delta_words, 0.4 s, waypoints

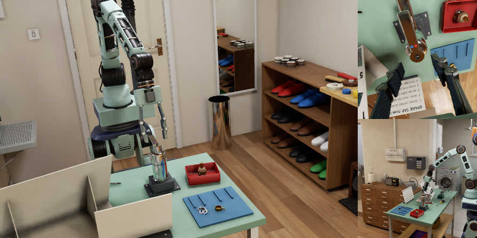R -140 607 1365, 10 95 -29, 95 0 31, 60. Base. Camera 838, -3 37 93, 100 8 0

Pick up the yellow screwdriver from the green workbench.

R left 41 up 23 away 3 tipaway 1 ccw 9 tipright 2 B500500500
